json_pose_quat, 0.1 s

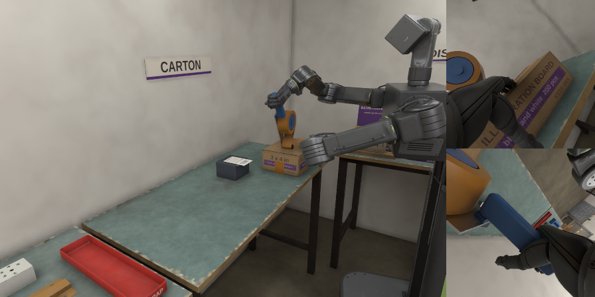R 590 -50 338, 97 -4 -22, -10 79 -60, 3, tips 38 15 105, 16 29 67, 5 32 68, -8 24 65, -17 25 65. L 391 -170 72, 41 -33 -85, -64 57 -52, 81, tips 13 21 97, 17 -104 96, 3 -105 97, -11 -103 95, -24 -97 78. Base. Camera 330 1162 531, 34 -89 -30, -94 -34 -4
{"right": {"position": [0.590, -0.050, 0.338], "rotation": [0.585, -0.237, 0.745, -0.216], "gripper": 0.003, "thumb": [0.038, 0.015, 0.105], "index": [0.016, 0.029, 0.067], "middle": [0.005, 0.032, 0.068], "ring": [-0.008, 0.024, 0.065], "little": [-0.017, 0.025, 0.065]}, "left": {"position": [0.391, -0.170, 0.072], "rotation": [0.122, -0.399, 0.876, -0.242], "gripper": 0.081, "thumb": [0.013, 0.021, 0.097], "index": [0.017, -0.104, 0.096], "middle": [0.003, -0.105, 0.097], "ring": [-0.011, -0.103, 0.095], "little": [-0.024, -0.097, 0.078]}, "base": [0.000, 0.000, 0.000]}

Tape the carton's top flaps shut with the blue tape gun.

{"right": {"position": [0.614, 0.033, 0.308], "rotation": [0.546, -0.290, 0.737, -0.272], "gripper": 0.000, "thumb": [0.035, 0.025, 0.105], "index": [0.016, 0.028, 0.060], "middle": [0.005, 0.030, 0.058], "ring": [-0.008, 0.022, 0.057], "little": [-0.014, 0.024, 0.057]}, "left": {"position": [0.393, -0.170, 0.067], "rotation": [0.117, -0.399, 0.880, -0.230], "thumb": [0.013, 0.021, 0.098], "index": [0.018, -0.096, 0.099], "middle": [0.004, -0.097, 0.100], "ring": [-0.010, -0.100, 0.096]}}
